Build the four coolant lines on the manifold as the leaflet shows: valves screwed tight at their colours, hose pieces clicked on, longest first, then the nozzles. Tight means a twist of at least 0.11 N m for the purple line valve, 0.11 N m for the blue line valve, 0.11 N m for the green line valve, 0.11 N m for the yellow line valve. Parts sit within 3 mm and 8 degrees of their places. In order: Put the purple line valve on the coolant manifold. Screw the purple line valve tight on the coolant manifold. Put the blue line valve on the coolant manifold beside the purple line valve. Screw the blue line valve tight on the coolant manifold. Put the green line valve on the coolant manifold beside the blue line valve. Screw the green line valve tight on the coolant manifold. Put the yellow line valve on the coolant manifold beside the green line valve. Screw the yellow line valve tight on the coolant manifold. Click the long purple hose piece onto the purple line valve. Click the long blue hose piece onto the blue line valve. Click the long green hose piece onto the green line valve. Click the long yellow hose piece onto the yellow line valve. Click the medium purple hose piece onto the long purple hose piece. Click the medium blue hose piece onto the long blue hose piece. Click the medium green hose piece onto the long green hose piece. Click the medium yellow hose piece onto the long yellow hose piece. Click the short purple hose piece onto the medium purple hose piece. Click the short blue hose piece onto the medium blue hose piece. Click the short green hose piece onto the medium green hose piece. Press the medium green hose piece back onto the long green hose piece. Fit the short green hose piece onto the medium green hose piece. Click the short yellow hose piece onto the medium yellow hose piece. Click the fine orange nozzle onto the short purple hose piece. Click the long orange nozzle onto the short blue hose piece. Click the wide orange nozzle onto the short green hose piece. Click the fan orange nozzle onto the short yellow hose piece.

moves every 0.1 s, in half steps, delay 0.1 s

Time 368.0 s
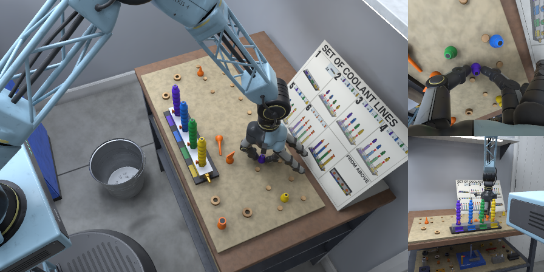C556 R543732377505600499597495477019t500478676i530624657m500520678r470621660e466572374

R501500498t500504497i500495504m500491496r500499500
R500488500t500505499i500494505m500493498
R500474500
R496454502i500498502
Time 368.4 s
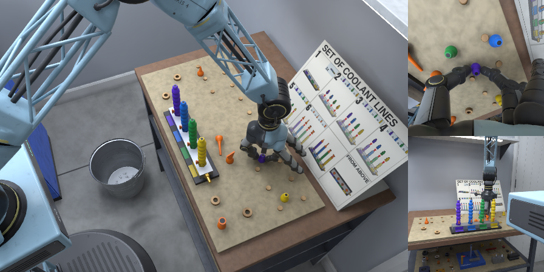C556 R543731377505600499597495477018t500478675i530619662m500519677r470616665e466572374

R488438506500498500500
R474420515
R458410524
R443408533e418438507
